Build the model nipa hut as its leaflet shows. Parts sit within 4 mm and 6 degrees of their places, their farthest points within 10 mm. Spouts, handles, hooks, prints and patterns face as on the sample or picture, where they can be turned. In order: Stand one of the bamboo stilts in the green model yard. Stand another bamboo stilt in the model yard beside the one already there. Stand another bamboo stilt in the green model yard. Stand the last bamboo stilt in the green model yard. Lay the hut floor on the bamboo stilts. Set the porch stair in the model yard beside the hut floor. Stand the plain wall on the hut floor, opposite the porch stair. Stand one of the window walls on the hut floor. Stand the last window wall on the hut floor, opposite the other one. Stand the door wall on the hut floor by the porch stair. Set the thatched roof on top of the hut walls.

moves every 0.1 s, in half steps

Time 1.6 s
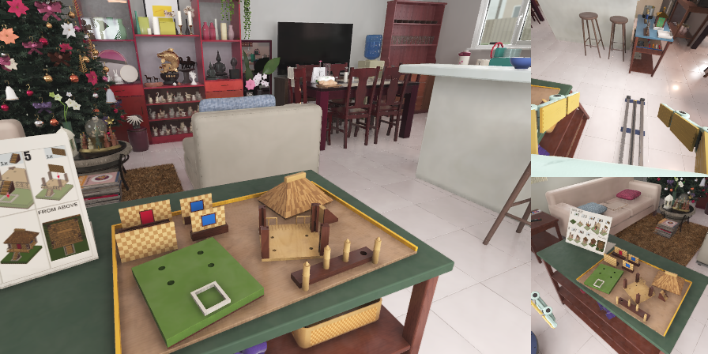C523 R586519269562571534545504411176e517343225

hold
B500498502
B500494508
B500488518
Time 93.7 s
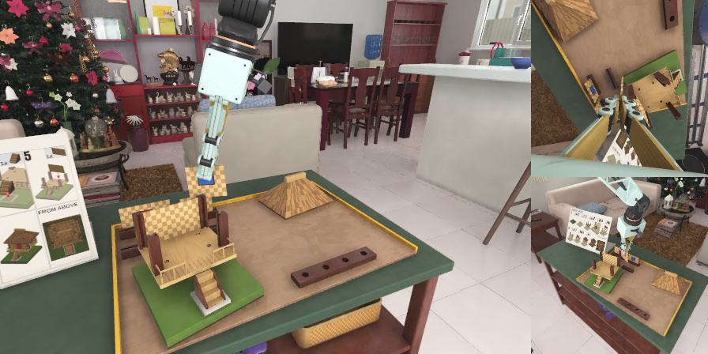C523 R473558399471596502492500400003e533413310

R512438451500568496500
R512456451500568498500
R512476451500568502500
R512488453502564504500
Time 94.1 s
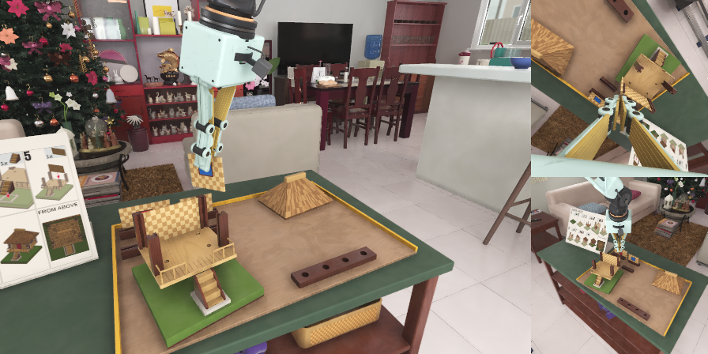C523 R475550389475595517446501416003e536399291

R512496455502562506500
R509504461502554506500
R508510469500542504500
R507514481500526504500
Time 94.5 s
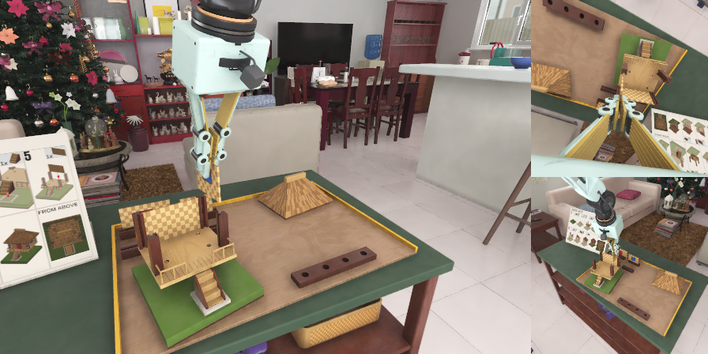C523 R477551382478594527421499439003e536393281

R501518492
R502512498498502500500
hold
hold
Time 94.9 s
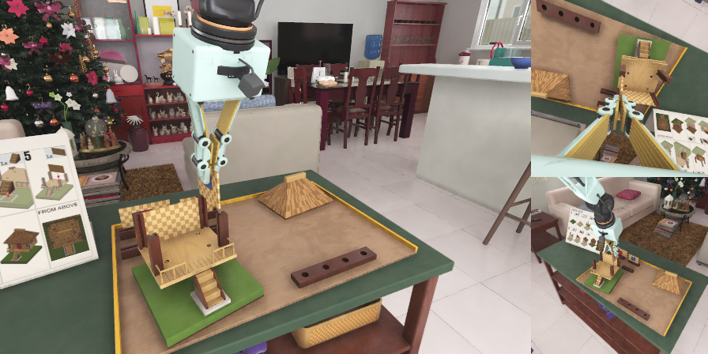C523 R477553381478594527419498441003e536394281

hold
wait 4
R500504500
R500506500
R500510502
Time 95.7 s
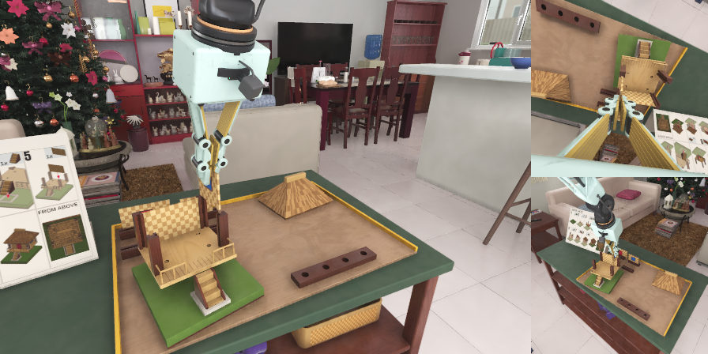C523 R477553381479594527419498441003e535394281

R500510500
R500510500
R500508500
R500508500
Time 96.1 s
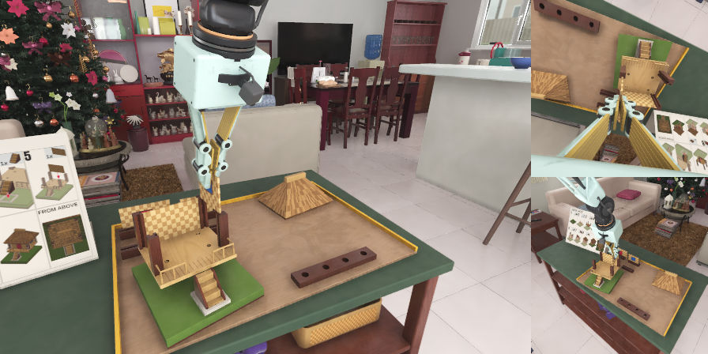C523 R477555382478594527419498441003e535395283

R500510500
R500510500
R500508500
hold
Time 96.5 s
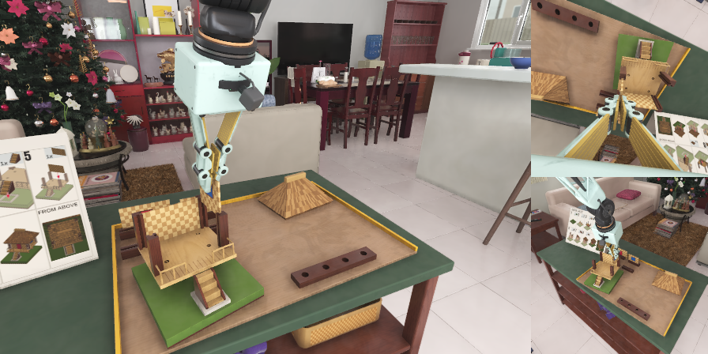C523 R478557381478594527419498441003e534395284

hold
hold
R500502500
R500508500
R500520500
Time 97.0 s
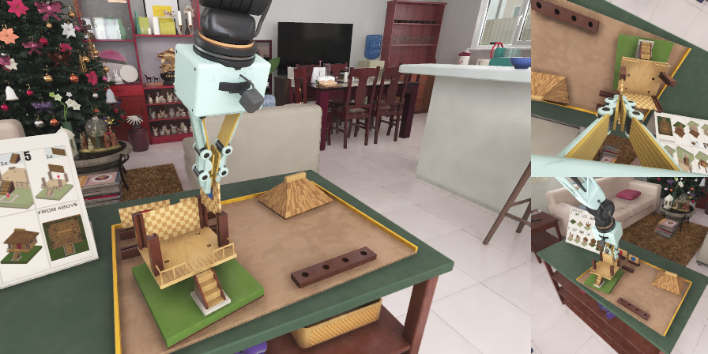C523 R478558381478594527419498441003e534396284

R500530500
R500536500502500500500
R500538500
R500538500
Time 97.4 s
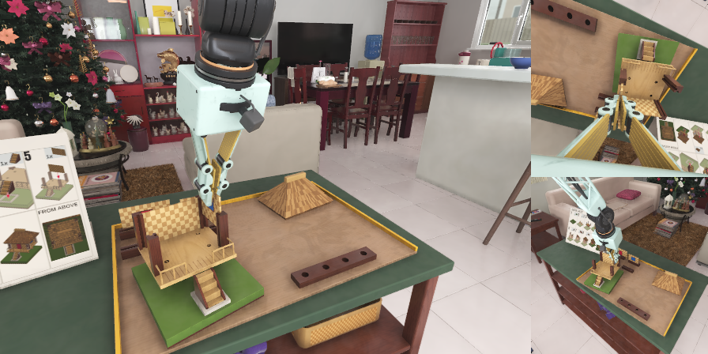C523 R477566381479594528419499441003e532398288

R500538500
R500536500
R500532500
R500522500
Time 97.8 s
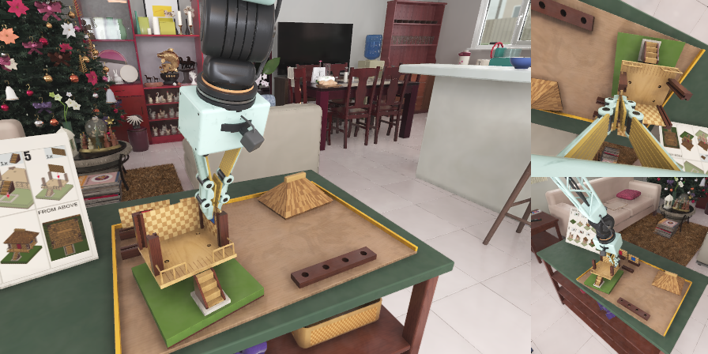C523 R477572381479594528419499441003e530401292

R500512498
hold
R500502500
hold
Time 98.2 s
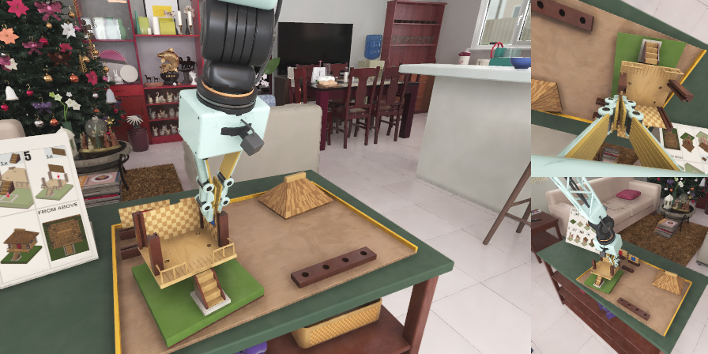C523 R477573381479594528419499441003e529402293

hold
R500502500500500500513
hold
hold
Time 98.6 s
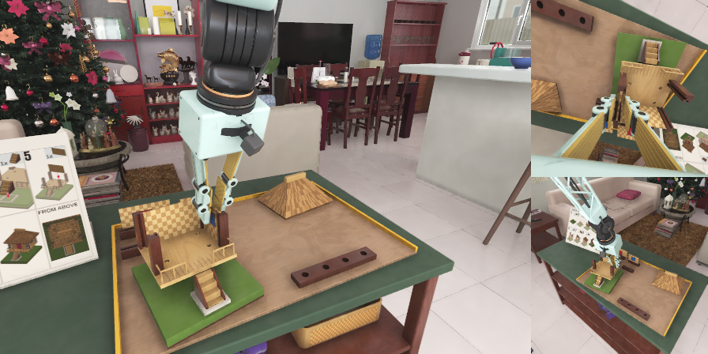C523 R477574381479594527419499441019e529402293

hold
hold
hold
R500492500500500500504
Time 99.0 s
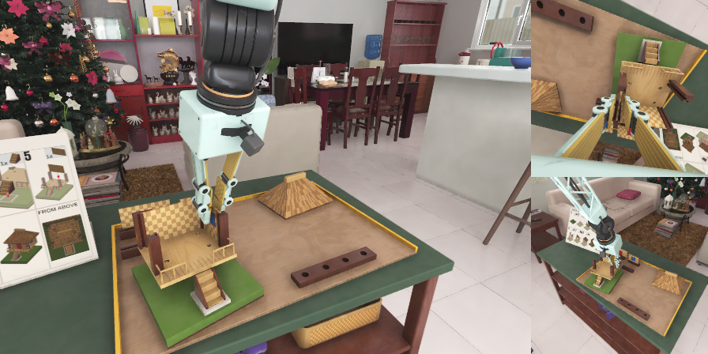C523 R477574381479594527419499441019e529402293

R500478500
R500456500
R498440502500498498500
R493444515498490498500
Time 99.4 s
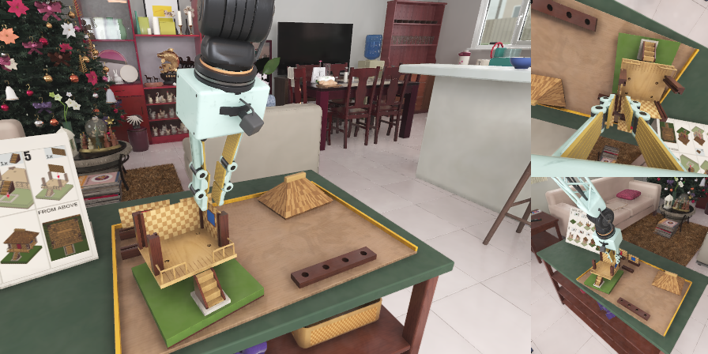C523 R477564382479594528420499440023e532399288

R488462527498478496500
R482484550496460494500
R475494560495448492500
R470502575495438492500
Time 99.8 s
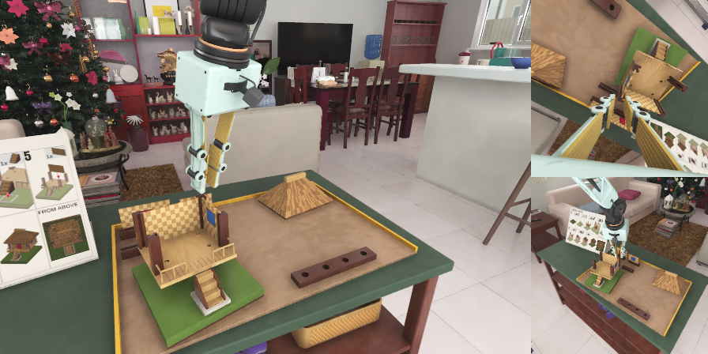C523 R473561392477596518441501419023e532402294

R466504579496432496500
R467502585498428500500
R463506589498426502500
R465512587500426506500
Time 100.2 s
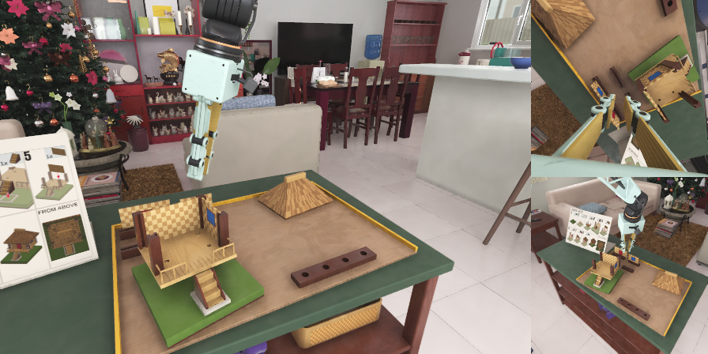C523 R466561409474597502489499401023e529417312

R465528583501430508500
R468538577501436512500
R470556571501442512500
R477572560501452512500
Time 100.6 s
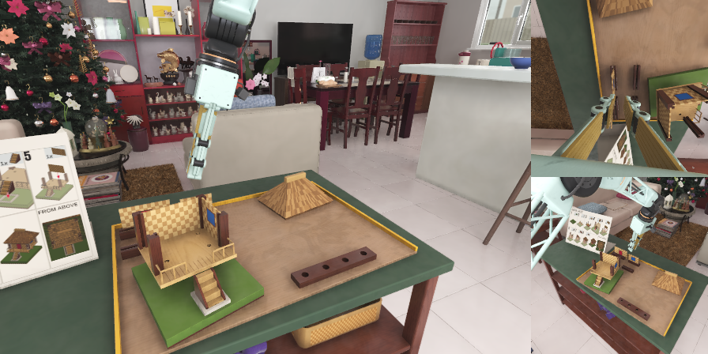C523 R460569424472595487534497406023e524439331

R483574539503468510500
R491562519503486508500
R496536504
R498522502
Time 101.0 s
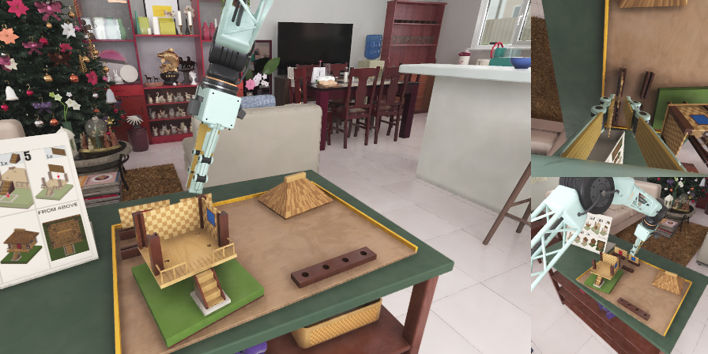C523 R459580428470594484544499410023e523453340

hold
hold
hold
R500500500
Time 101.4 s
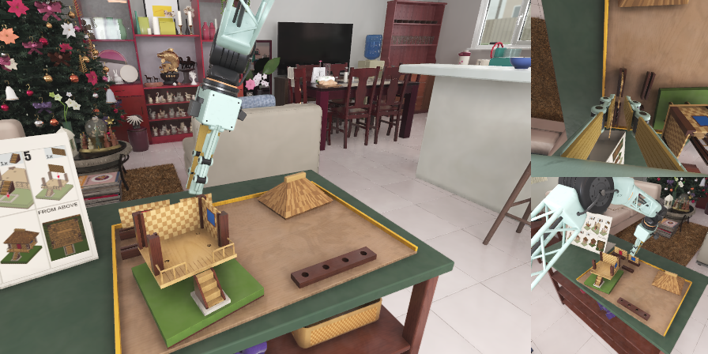C523 R459580428469594485543500410023e523452340

hold
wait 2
R500504500
R500510500
R500524500
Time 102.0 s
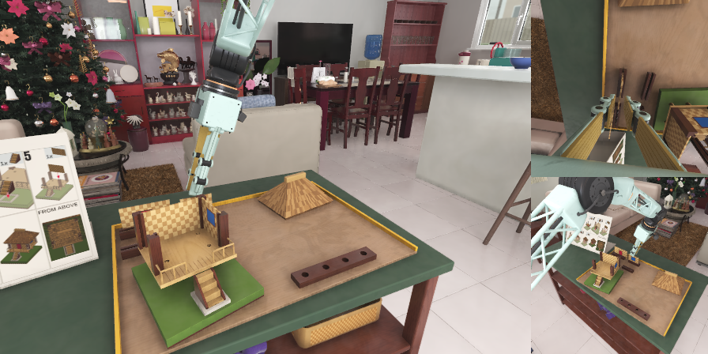C523 R459581428469594485543500410023e523452340

R500534500
R500542500
R500540500
R500530500
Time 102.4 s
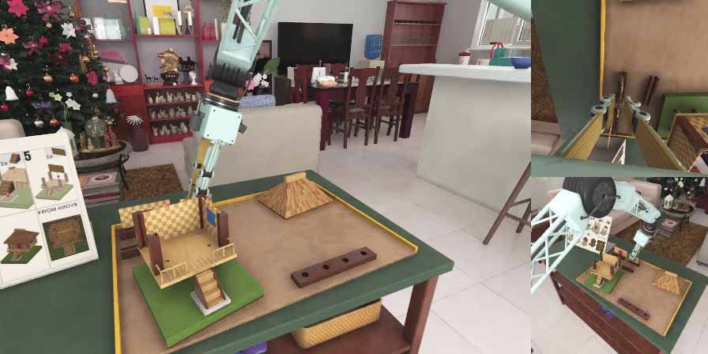C523 R459589428469594485543500410023e522456342

R500516500
hold
hold
hold
R500500500500498500477
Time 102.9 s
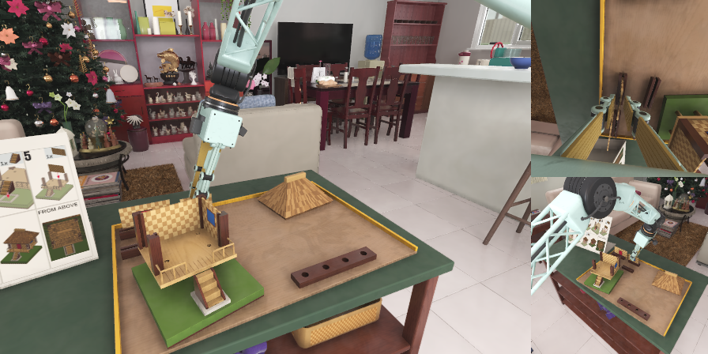C523 R459591428469594485543500410023e522457342

hold
R500500500500500500500
hold
hold
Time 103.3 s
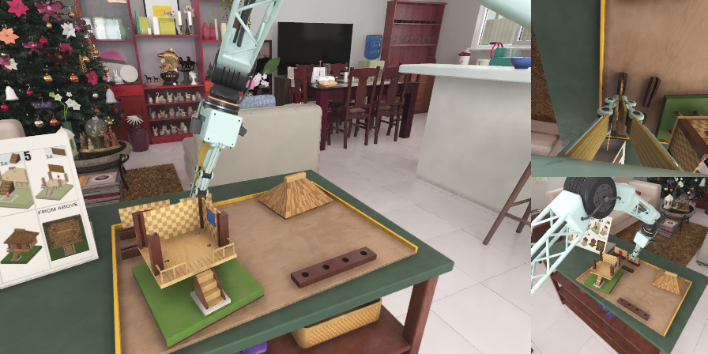C523 R459591428469594485543500410004e522457342

hold
hold
hold
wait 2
R500492500
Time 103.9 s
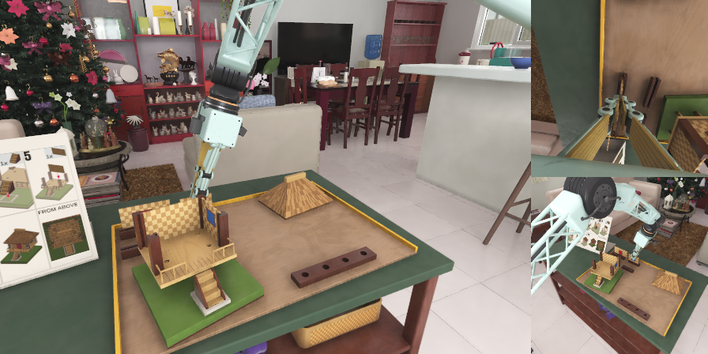C523 R459591428469594485543500410003e522457342

R500482500
R502456498
R500434496500502500500
R498412480500512498500
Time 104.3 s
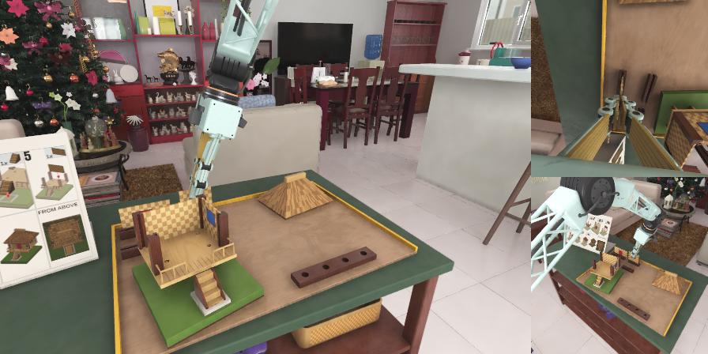C523 R459585428469594485543500410003e523452340

R495408460500524494500
R493412436499536492500
R490422425499544490500
R489428417499548492500
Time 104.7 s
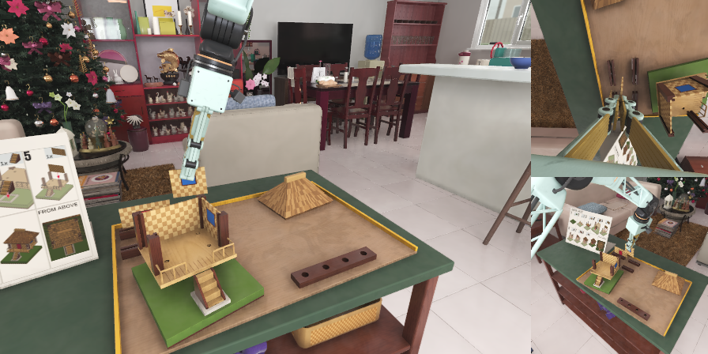C523 R457566416470595494520500402003e524432325

R491426412499552492500
R490428406498556494500
R488442401498558494500
R486460399498560496500
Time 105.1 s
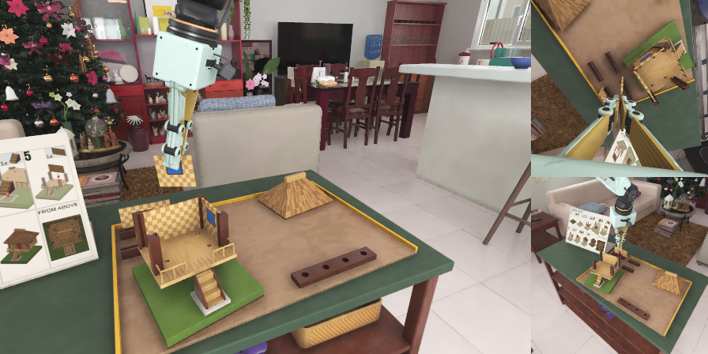C523 R455552398472596506480501402003e525410302

R486480399500560500500
R488490403500558502500
R491498408500554504500
R491500418498548504500
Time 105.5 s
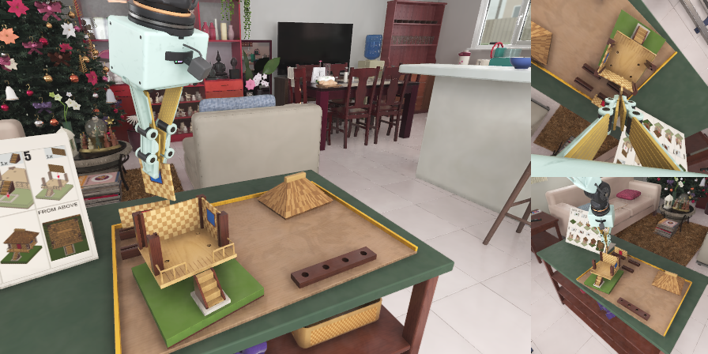C523 R453549380475595518445501416003e525397282

R492500424498546504500
R493504436498540504500
R494508450500530504500
R496514470500518502500
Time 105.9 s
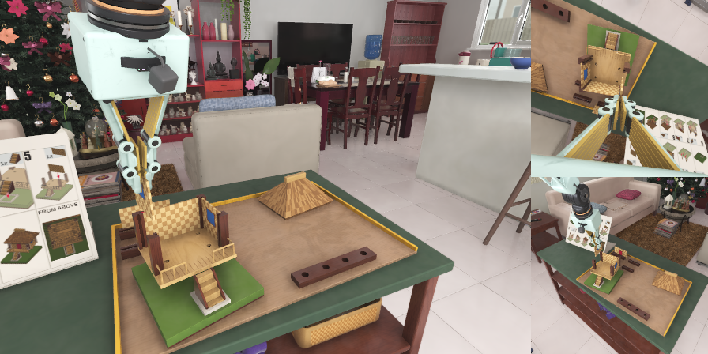C523 R451550364478594527421500438003e524392271

R497516486
R500514498498502500500
hold
hold
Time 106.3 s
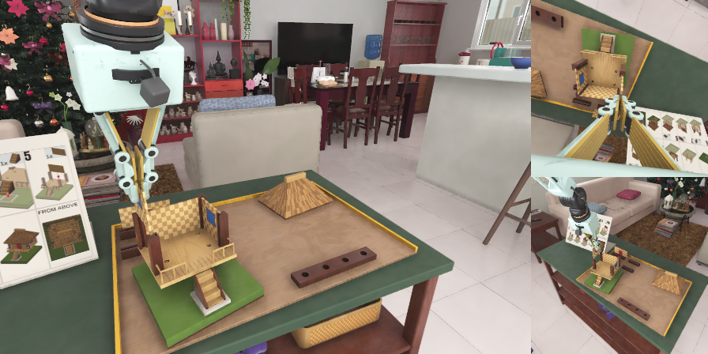C523 R451552362479594527419499441003e523393272

hold
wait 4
R500502500
R502506500
R502508500
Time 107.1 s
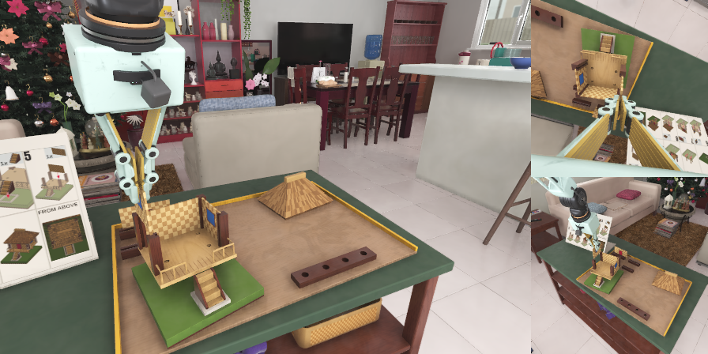C523 R451553362479594527419499441003e523393272

R502510500
R500512500498500500500
R500514500
R500512500
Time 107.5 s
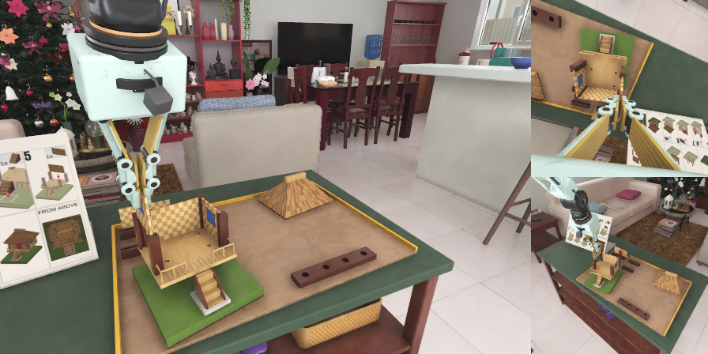C523 R451556362479594526419498441003e522394273

R500510500
R500506500
R500504500
hold
hold
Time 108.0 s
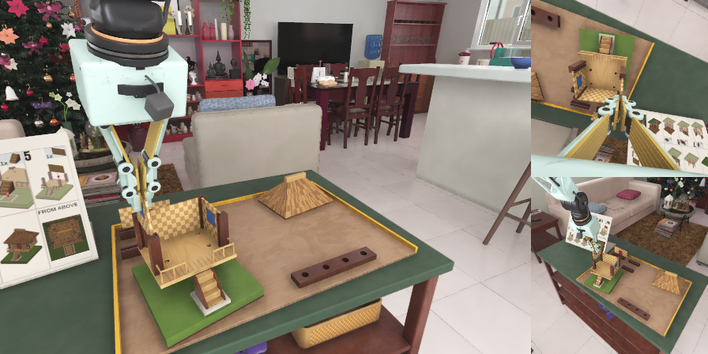C523 R451557362479594526419498441003e522395274

R500502500
R500508500
R500520500
R500530500
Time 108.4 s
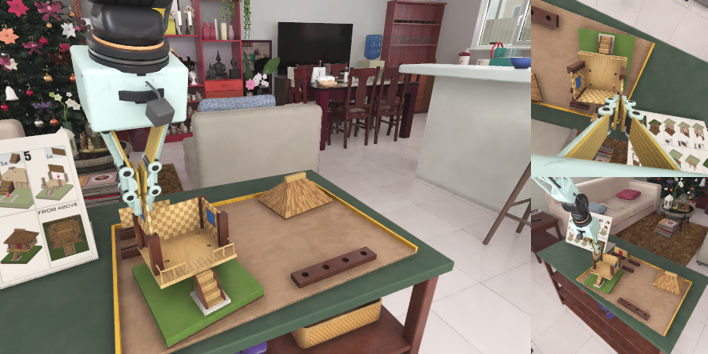C523 R451559362479594526419498441003e521395275

R500538500
R500540500
R500540500
R500538498
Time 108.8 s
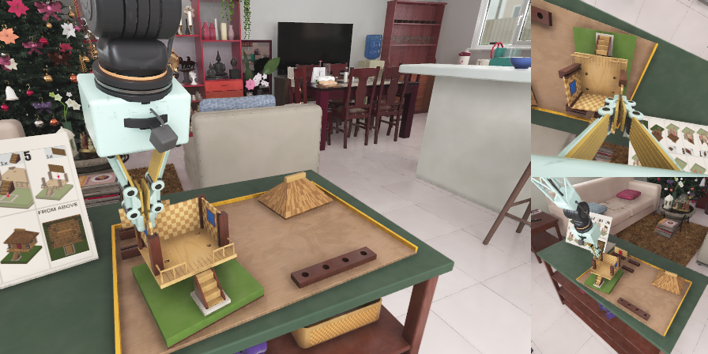C523 R451567362479594526419498441003e518398279

R498536500
R498534500
R500524500
R502512498
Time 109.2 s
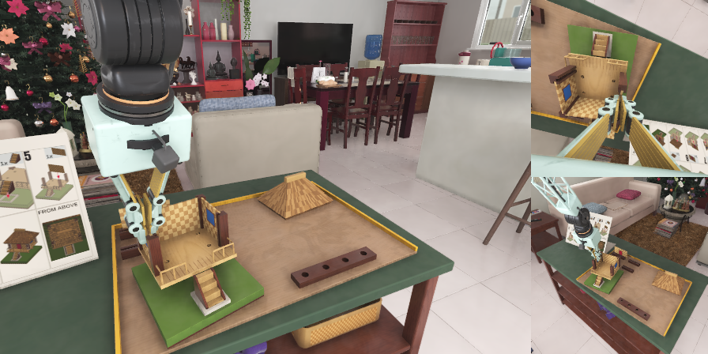C523 R451573362479594527419498441003e515401282

hold
R500504500500500500500
hold
hold
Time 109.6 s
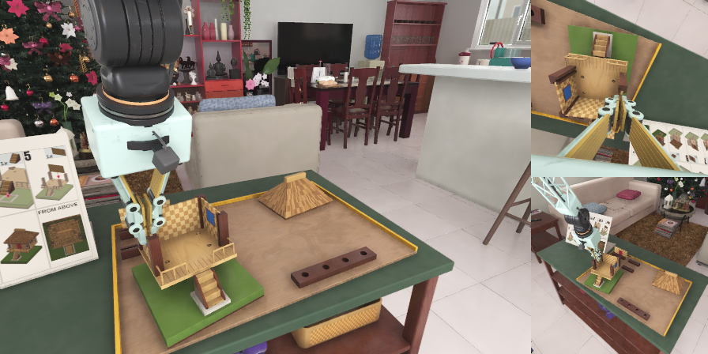C523 R451573362479594527419499441003e515401282

hold
R500500500
hold
hold
